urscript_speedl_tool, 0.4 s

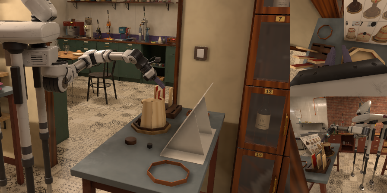R 106 364 1506, 69 72 5, 1 6 -100, 22. Base. Camera 587, 1 27 96, 100 -3 0

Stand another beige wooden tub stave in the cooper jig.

speedl(in_tool([0.003, -0.060, -0.003, 0.44, -0.12, -0.53]), a=5)
rq_move(205)
set_base([0.000, 0.000, 0.000])
